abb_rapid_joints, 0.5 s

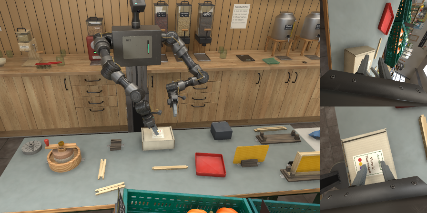R joints 80 -6 -124 52 -33 18 -106, 609 66 967, 5 42 -91, 100 -7 3, 40. L joints 29 40 -83 121 59 -64 -65, 511 213 1024, 83 -5 -56, 56 -3 83, 27. Torso joints 937. Base. Camera 1853 -140 1910, -84 15 -51, 17 98 1
T_ROB_R: MoveAbsJ [80.2,-5.9,-124.2,51.6,-32.6,18.4,-105.9], vmax, fine, tool0;
T_ROB_R: g_MoveTo 40.2;
T_ROB_L: MoveAbsJ [28.5,39.9,-82.6,121.1,58.7,-63.6,-65.0], vmax, fine, tool0;
T_ROB_L: g_MoveTo 27.4;
Set_torso [936.7];
Set_base [0.0,0.0,0.0];

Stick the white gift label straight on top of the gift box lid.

T_ROB_R: MoveAbsJ [78.0,-7.5,-125.3,47.5,-31.6,19.6,-106.9], vmax, fine, tool0;
T_ROB_L: MoveAbsJ [31.7,49.3,-80.9,123.8,38.7,-64.5,-44.6], vmax, fine, tool0;
T_ROB_L: g_MoveTo 80.0;
